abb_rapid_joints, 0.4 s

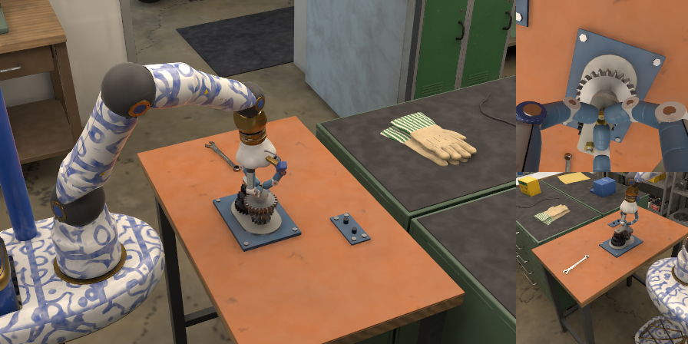R joints 60 28 72 116 -33 52 -139, 473 -2 113, 12 3 -99, -97 22 -11, 9, tips 0 -13 132, 10 5 132, -12 7 132. Torso joints 509. Base. Camera -28 -1233 1078, 31 76 -57, 92 -39 -2
MoveAbsJ [59.8,27.9,72.0,115.7,-33.1,52.4,-139.1], vmax, fine, tool0;
g_MoveTo 9.1;
Set_thumb [0.0,-12.7,131.8];
Set_index [10.1,5.4,131.9];
Set_middle [-11.8,6.6,131.8];
Set_torso [509.4];
Set_base [0.0,0.0,0.0];

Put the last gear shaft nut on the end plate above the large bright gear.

MoveAbsJ [58.7,28.6,70.7,116.3,-34.2,51.3,-138.2], vmax, fine, tool0;
g_MoveTo 0.0;
Set_thumb [0.0,-10.4,130.2];
Set_index [6.9,3.4,129.6];
Set_middle [-8.7,5.2,129.8];
